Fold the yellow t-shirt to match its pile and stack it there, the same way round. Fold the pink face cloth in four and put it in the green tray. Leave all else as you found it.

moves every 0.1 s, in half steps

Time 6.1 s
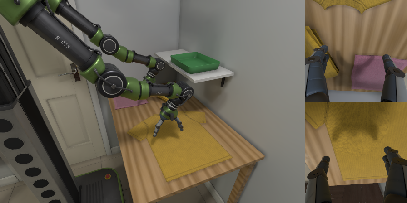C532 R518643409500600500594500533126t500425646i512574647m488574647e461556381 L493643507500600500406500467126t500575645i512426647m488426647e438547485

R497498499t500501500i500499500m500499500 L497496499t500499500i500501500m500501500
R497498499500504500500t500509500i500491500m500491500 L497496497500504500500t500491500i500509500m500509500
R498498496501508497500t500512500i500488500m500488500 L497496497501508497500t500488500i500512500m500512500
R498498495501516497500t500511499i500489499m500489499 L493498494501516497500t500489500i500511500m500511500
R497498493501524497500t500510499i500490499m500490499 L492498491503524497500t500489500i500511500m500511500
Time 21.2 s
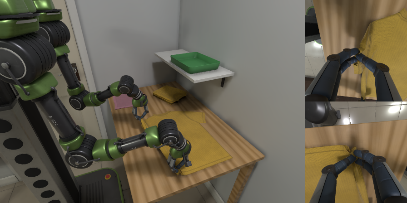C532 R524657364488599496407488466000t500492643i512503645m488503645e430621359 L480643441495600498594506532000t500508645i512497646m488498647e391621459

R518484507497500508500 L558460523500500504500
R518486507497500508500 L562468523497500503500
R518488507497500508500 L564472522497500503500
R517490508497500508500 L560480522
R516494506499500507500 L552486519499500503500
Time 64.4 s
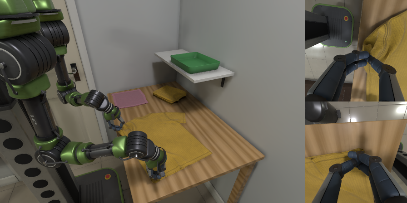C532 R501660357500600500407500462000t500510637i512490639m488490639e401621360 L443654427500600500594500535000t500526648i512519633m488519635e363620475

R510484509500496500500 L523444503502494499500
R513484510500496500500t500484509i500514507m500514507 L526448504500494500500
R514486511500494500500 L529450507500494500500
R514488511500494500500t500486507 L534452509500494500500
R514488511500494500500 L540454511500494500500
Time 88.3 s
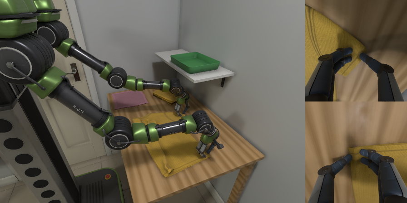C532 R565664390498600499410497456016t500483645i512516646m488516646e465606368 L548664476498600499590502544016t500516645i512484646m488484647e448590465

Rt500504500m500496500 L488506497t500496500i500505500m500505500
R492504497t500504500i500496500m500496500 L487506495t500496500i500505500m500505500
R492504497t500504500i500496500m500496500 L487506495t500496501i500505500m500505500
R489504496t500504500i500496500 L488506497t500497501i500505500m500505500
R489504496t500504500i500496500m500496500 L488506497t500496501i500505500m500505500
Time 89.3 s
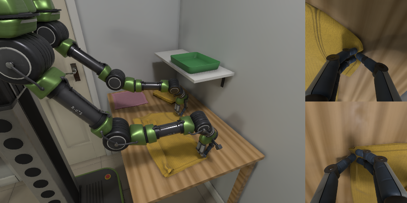C532 R563664389498600499410497456000t500492647i512507647m488507647e463608367 L546664475498600499590502544000t500509646i512495648m488495648e446592465

Rt500502499i500499500m500494500 Lt500476487i500519490m500519490
Rt500504498i500497499m500498499 Lt500464475i500528482m500528482
Rt500519490i500485493m500486493 Lt500461471i500531479m500531479
Rt500533479i500475486m500476486
Rt500540469i500468479m500468479 Lt500464472
Rm500469480
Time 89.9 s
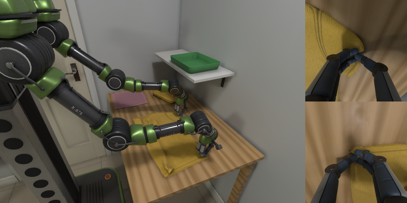C532 R563664389498600499410497456000t500495645i512505646m488505646e463608367 L546664475498600499590502544000t500505644i512496646m488496646e446592465

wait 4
R496502500 L493500499
R496500500502500499500 L492494497501500497500
R494496501 L489484496
R493490499503500497500 L486472493502500495500
R490486498502500495500 L481462491503500492500
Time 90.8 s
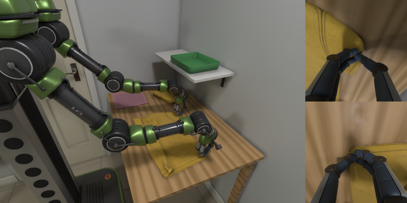C532 R563663389499600500410499456000t500495645i512505646m488505646e462608367 L544662474499600500590501544000t500505644i512496646m488496646e443595464

R489482496504500494500 L475454489503500492500
R487482495504500494500t500537471 L470454487503500492500
R487482495502500495500 L470454487504500494500
R487486495502500495500 L468456486504500494500
R487486495502500495500 L465456485502500495500
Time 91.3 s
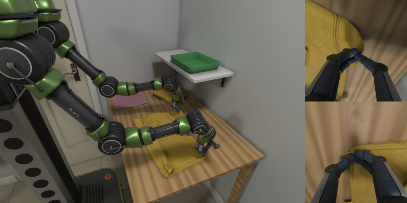C532 R560660388503600502410503456000t500495645i512505646m488505646e458611366 L539652471505600503590494544000t500505644i512496646m488496646e435603463

R484488494502500495500 L460460483502500495500
R483488492502500495500 L458464484502500495500
R482490493502500495500 L457466482502500495500t500465473
R482492493502500495500 L457470482502500495500
R482492493504500494500 L454472479502500495500
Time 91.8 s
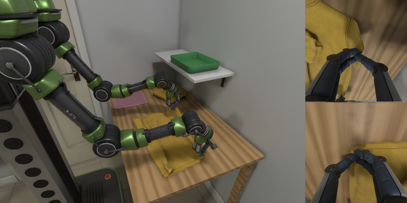C532 R557658386507600503410507456000t500495645i512505646m488505646e453613364 L531645468509599504589490544000t500505644i512496646m488496646e426608461

R482494493504500494500 L454474479502500495500
R482492493504500494500 L451478478502500495500
R479494492502500495500 L449484479503500497500
R479496492502500495500 L448490477503500497500
R479498492501500493500 L448496477502500495500
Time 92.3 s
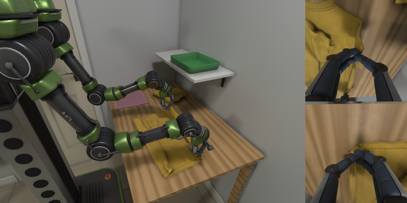C532 R554658384510599506411512456000t500495645i512505646m488505646e448616363 L521642463513599506589486544000t500505644i512496646m488496646e417613459

R481498491503500492500 L448500477502500495500
R481498491503500492500 L447502478504500494500
R479500492504500494500 L448502477
R480500494504500494500 L448504477502500495500
R482502493503500492500 L451508478502500495500
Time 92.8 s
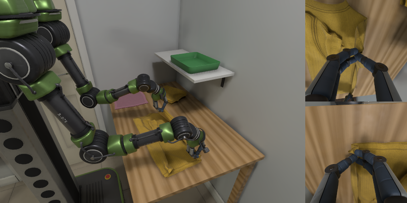C532 R550658383515598508412518457000t500495645i512505646m488505646e441618361 L511642458517598508588482543000t500505644i512496646m488496646e406617458

R484502494503500492500 L452512480
R484502494503500492500 L452518480503500497500
R484502494503500492500 L454522479
R487504495503502492500 L454528479501500497500
R487504495503500492500 L456530480501500497500
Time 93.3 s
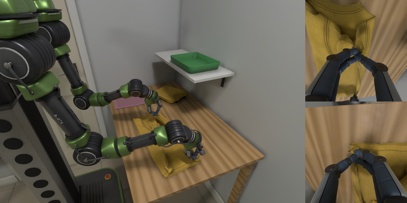C532 R548658381521597510413524458000t500495645i512505646m488505646e435619360 L502646453519598509588479543000t500505644i512496646m488496646e396620459

R487504495504500494500 L457534482502500495500
R487504495504500494500 L460534483
R488504497 L463532486502500495500
R489502496502500495500 L470528487502500495500
L476524491
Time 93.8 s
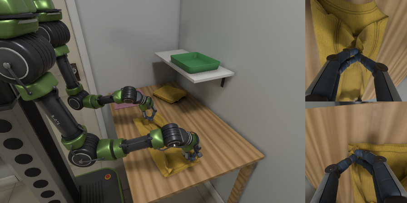C532 R546659380525596513414528458000t500495645i512505646m488505646e431620360 L495653450522597511587475543000t500505644i512496646m488496646e386622460

R493502499501500497500 L484518494
R496500500501500497500 L489510496
R497500499
hold
hold
hold
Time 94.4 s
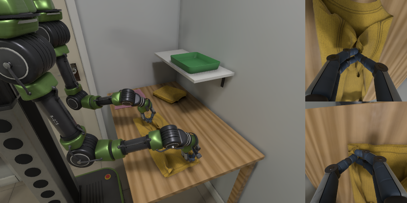C532 R545660380526596513414529458000t500495645i512505646m488505646e430621360 L493655449523597511587475543000t500505644i512496646m488496646e384622461

hold
hold
R498498501
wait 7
L495502498501500497500
R496498500501500497500 L490504498
R493500499 L484508494
R492500497502500495500 L479508492
R489500496 L475510489501500497500
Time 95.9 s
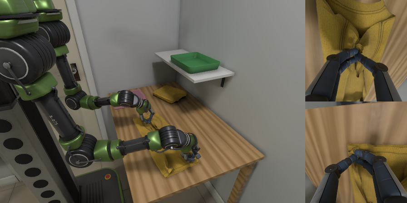C532 R545660380528595514415531458000t500495645i512505646m488505646e429621359 L491656448524596512587473542000t500505644i512496646m488496646e382622461

R489500496502500495500 L474510490
R489500496 L474512490501500497500
R489500496502500495500 L474510492501500497500
R489502496 L478510490501500497500
R490502498 L482508493
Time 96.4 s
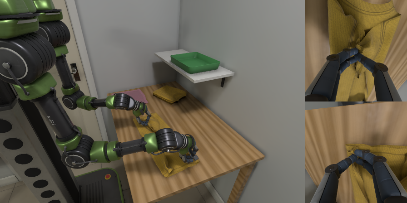C532 R543660379530594515415534459000t500495645i512505646m488505646e425621359 L486659446526596513586471542000t500505644i512496646m488496646e377622463

hold
hold
hold
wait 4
R497498499499500503500 L496498500499500503500
R495496498496500506500t500531478i500475485m500476485 L495498498497500503500t500471480i500524485m500524485
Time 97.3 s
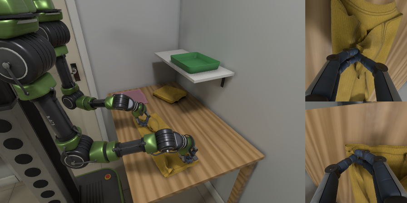C532 R542661379530594515415533459000t500495645i512505646m488505646e425621359 L485659446525596512586472542000t500505644i512496647m488496646e376622463

R494496496495500509500t500509492i500494495m500495495 L492496497496500506500t500492493i500505494m500505494
R492496497494500511500t500487500i500513500m500513500 L492496497497500508500t500514501i500486500m500486500
R492496497494500511500t500481501i500518501m500518501 L492496497497500508500t500520502i500481501m500481501
R493496499494500511500t500479502i500520501m500520501 L495498498497500508500t500522503i500480501m500480501
R493496499496500511500t500489501i500511501m500511501 L493498499497500508500t500511502i500489501m500489501
